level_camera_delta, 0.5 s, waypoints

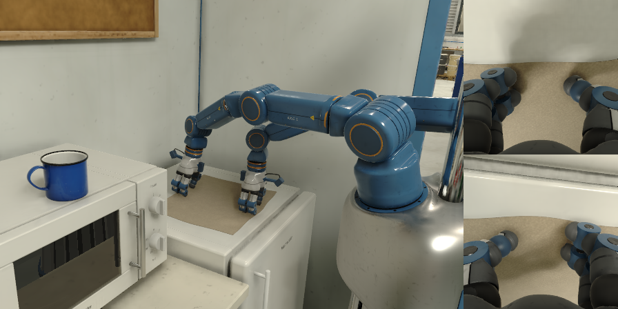R 96 554 1216, -1 100 0, -45 0 -89, 50, tips 0 -37 115, 15 35 117, -15 35 117. L -127 551 1330, -16 99 4, 44 4 90, 50, tips 0 37 116, 15 -35 117, -15 -35 117. Camera 1426, 1 31 95, 100 -5 0

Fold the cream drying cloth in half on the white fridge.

R502505493500500500491t500505499i500496499m500496499 L502503494499500497501t500500500i500500500m500500500
